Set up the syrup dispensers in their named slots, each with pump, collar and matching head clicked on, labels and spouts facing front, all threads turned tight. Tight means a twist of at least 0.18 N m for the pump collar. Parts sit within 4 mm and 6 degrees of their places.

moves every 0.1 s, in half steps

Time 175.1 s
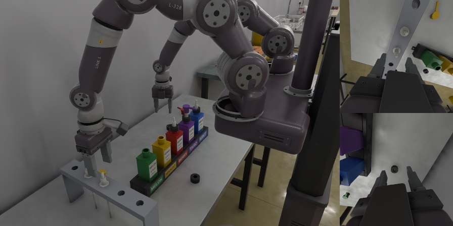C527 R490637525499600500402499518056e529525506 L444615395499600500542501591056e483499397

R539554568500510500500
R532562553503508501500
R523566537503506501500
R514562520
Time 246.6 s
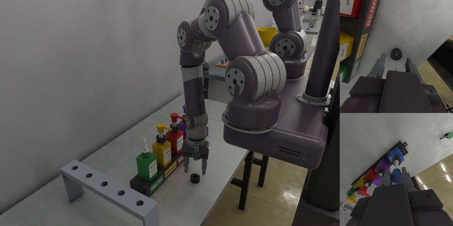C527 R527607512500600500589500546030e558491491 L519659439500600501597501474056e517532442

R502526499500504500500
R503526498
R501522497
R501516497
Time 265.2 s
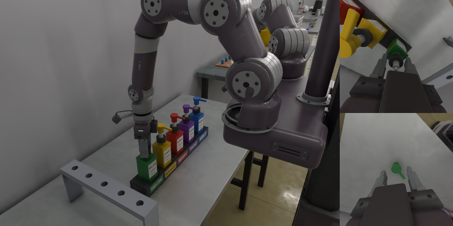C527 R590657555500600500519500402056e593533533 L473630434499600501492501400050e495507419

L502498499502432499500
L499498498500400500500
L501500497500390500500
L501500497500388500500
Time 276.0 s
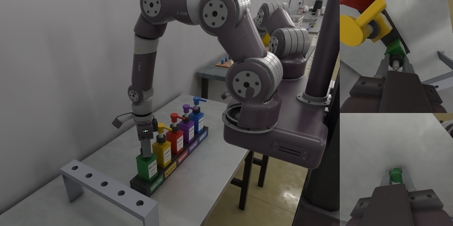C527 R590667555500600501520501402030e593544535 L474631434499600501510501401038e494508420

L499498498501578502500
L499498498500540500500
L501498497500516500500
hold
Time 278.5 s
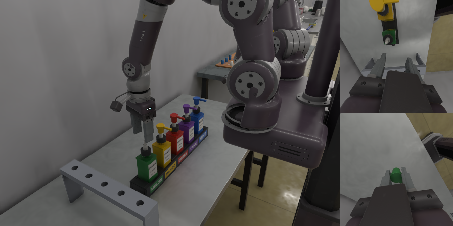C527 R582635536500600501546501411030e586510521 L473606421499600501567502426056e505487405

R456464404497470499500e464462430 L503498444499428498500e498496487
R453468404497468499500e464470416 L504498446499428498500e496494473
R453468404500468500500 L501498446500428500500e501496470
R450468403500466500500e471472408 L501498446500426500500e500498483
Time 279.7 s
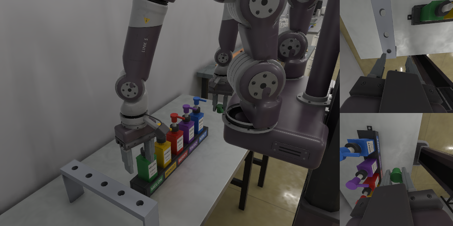C527 R547615480500600502594501466030e565491474 L474606384499600501573500568056e505485384

R423470424497462499500 L502500467498474501500e502500482
R421470428498464501500 L500498483498488501500
R418470430498466501500
R416470434497466499500
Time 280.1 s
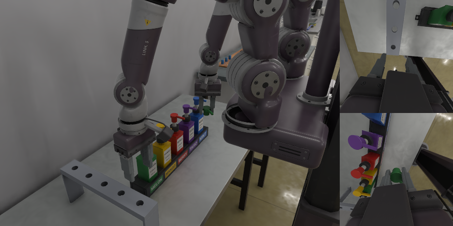C527 R530609465500600502600500492030e560489464 L474606379499600501564500577056e505485382

R414470438496466501500 L503498501500500500500
R412470439497466502500
R411470442498468501500
R409470446498470501500
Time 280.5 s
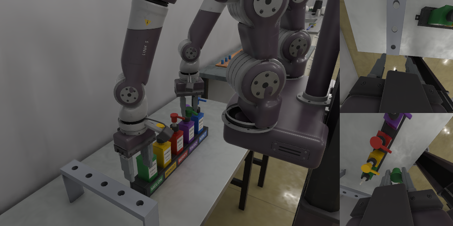C527 R512603452500600501599500516030e553491457 L474606379499600501564500577056e506485382

R408470447498472501500
R406472448498472501500
R405476451499474503500
R409484453499476503500
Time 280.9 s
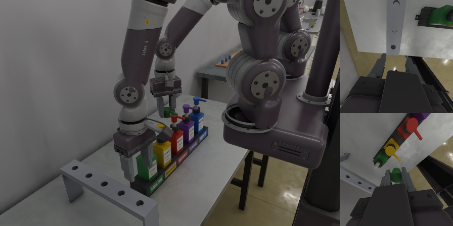C527 R492597441500600501594500535030e544496452 L474606379499600500564500577056e506485382

R412494456498478501500
R426510463498482501500
R446530474499486503500
R468538486499492503500
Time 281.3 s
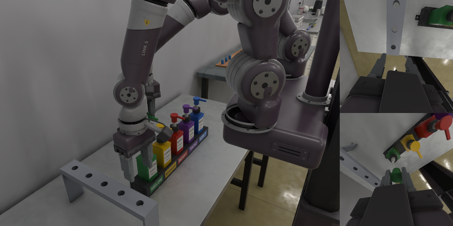C527 R476599433501600500588499547030e534508448 L474606379499600501564500577056e506485382

R488532494499496503500 L504498502
R499520498
R503512501
R503508501
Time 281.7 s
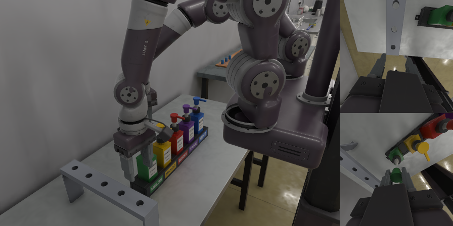C527 R474604432499600500587500549030e532512447 L474606379499600501564500577056e506485382

hold
hold
hold
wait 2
R504500502 L504498502
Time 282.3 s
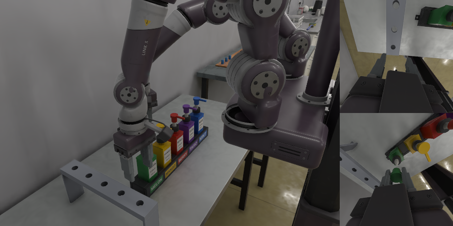C527 R474605432499600500587500549030e532512447 L474606379499600501564500577056e506485382

R505500504 L505498504
hold
hold
hold
R504504499
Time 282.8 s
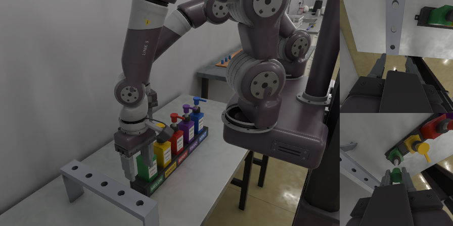C527 R474605433499600500587500549030e532512447 L475606379499600501564500577056e506485382

R504512499
R504520499
R503524501
R503524501
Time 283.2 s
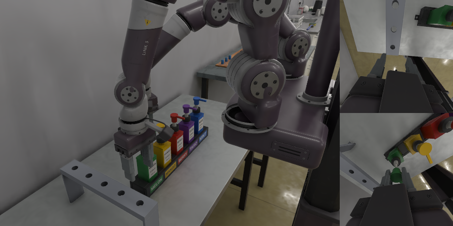C527 R474609432500600500587500549030e531515447 L474606379499600501564500577056e506485382

R503522501
R503516501
R503510501
R503508501
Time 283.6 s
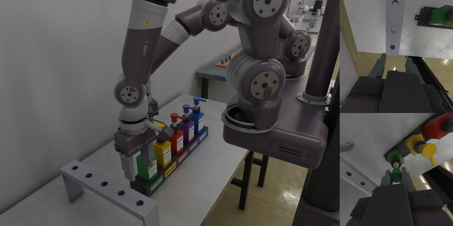C527 R474613432500600500587500549030e530517447 L474606379499600501564500577056e506485382

R503508501
R503508501
R503508501
R503508501
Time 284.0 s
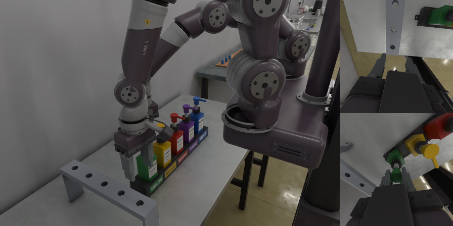C527 R474615432499600500587500549030e530519446 L474606379499600501564500577056e506485382

R503506501
hold
hold
hold
R504508502
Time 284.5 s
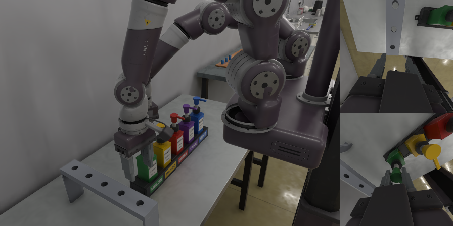C527 R474616432499600500587500549030e529520446 L475606379499600501564500577056e506485382

R504516502
R503520501
R503518501
R506520501
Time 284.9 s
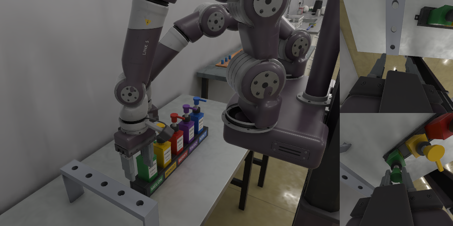C527 R474619433499600500587501549030e529521446 L475606379499600501564500577056e506485382

R504524499
R504526499
R503526501
L498498501
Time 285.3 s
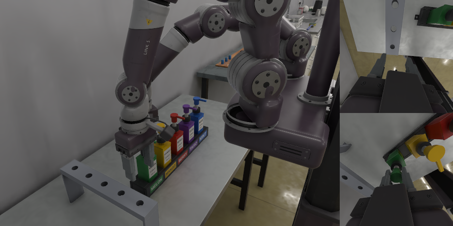C527 R474619433499600500587501549030e528522446 L475606379499600501564500577056e505485382

R506524501
R506516501
R504506499
R504498499
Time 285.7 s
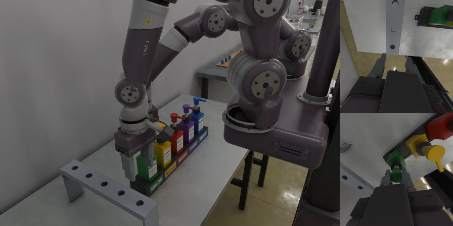C527 R474619433499600500587501549030e529522446 L475606379499600501564500577056e506485382

R504490499
R504488499
R506488501
hold
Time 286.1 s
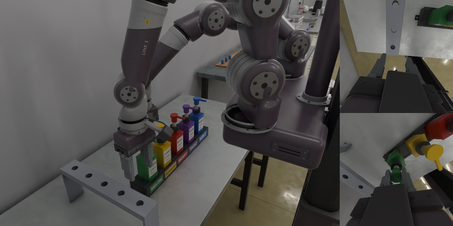C527 R474618432499600500587501549030e529520446 L474606379499600501564500577056e506485382

R503496501
hold
hold
R503504501
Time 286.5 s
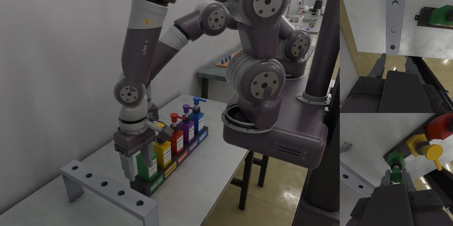C527 R474618432499600500587500549030e529520446 L474606379499600501564500577056e506485382

R503508501
R504506502
R503502501500500500526
hold
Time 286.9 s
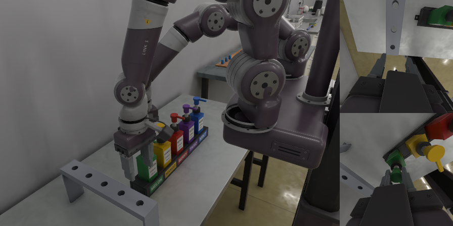C527 R474619433499600500587500549030e529521446 L474606379499600501564500577056e506485382

hold
hold
hold
R503498501
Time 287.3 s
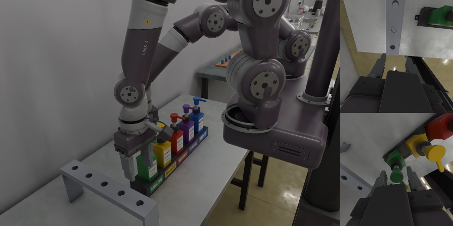C527 R474619432500600500587500549056e529522446 L474606379499600501564500577056e506485382

R503494501
R504476502
R506454501
R509434503
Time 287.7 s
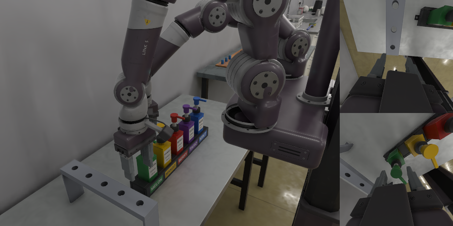C527 R474613433499600500587501549056e530518447 L474606379499600501564500577056e506485382

R517422510
R535422522
R554430536
R572444548
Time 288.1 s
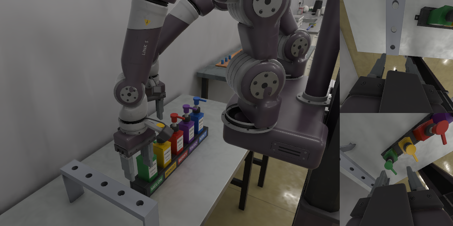C527 R482598438499600500587501549056e537504450 L474606379499600501564500577056e506485382

R581456554
R572468548
R558476538501500497500
R540486526
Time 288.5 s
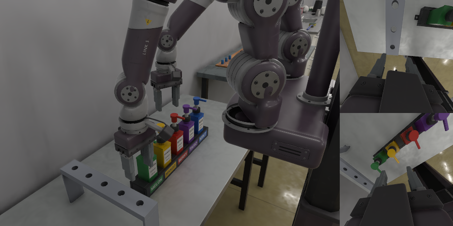C527 R496592447499600500587501549056e548492455 L475606379499600501564500577056e506485382

R523492516
R513496508
hold
hold
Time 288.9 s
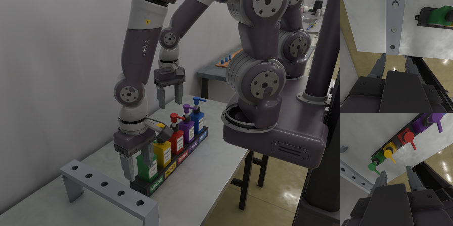C527 R497591448500600500587500549056e550490456 L474606379499600501564500577056e506485382

hold
hold
hold
hold
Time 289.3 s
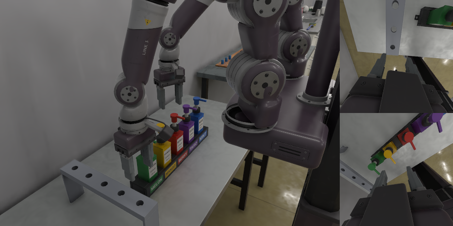C527 R497591448500600500587500549056e550490456 L474606379499600501564500577056e506485382

hold
hold
hold
hold
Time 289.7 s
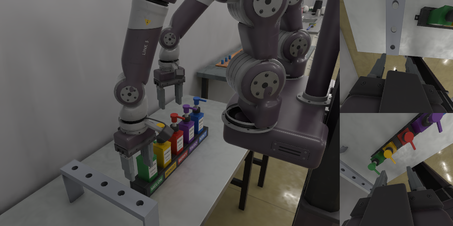C527 R497591448500600500587500549056e550490456 L474606379499600501564500577056e506485382

done
